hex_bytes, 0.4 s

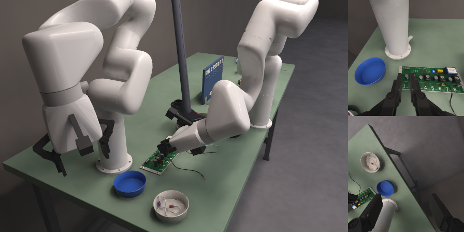R -202 367 486, 13 99 -3, -85 9 -52, 89. L -25 488 722, -76 55 34, 41 1 91, 16. Camera 594, 0 47 89, 100 0 0

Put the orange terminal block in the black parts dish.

8008008008008008000006B18D696B7977FF840D0A
